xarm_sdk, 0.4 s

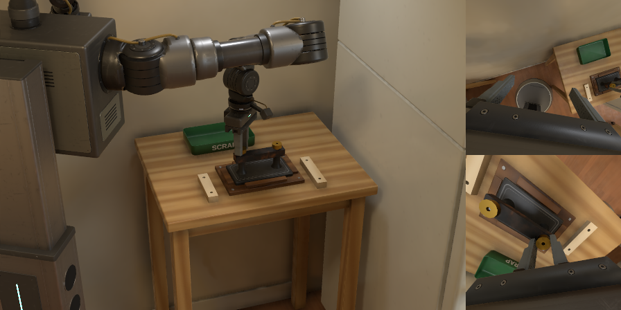R 387 -405 901, 0 0 -100, -98 20 0, 27. L 336 20 1171, 34 0 -94, 1 -100 0, 110. Base. Camera -1361 -798 1930, 84 20 -51, 23 -97 -1
right.set_servo_cartesian([386.6, -404.7, 901.0, 180.0, 0.2, -101.5])
right.set_gripper_position(207)
left.set_servo_cartesian([336.2, 19.8, 1170.7, 179.9, -20.1, 0.5])
left.set_gripper_position(850)
base.move(0.0, 0.0, 0.0)

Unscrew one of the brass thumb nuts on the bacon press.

right.set_servo_cartesian([387.1, -405.7, 900.9, 179.9, 0.0, -51.1])
right.set_gripper_position(161)
left.set_servo_cartesian([336.3, 19.2, 1171.0, 179.9, -20.1, 0.5])
